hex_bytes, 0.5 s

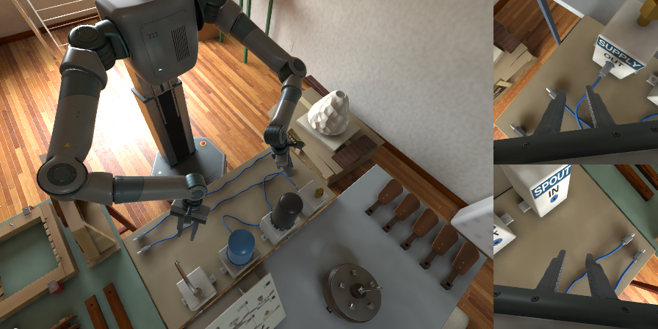R -176 935 239, -20 91 -37, -97 -12 23, 40. L 261 934 544, 43 90 -5, -11 0 -99, 40. Base. Camera 1017, 5 85 52, 100 -6 0

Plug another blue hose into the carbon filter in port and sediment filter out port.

912B0094D6AD84FC4EAFB78071E8349F18E2472AF9800800800
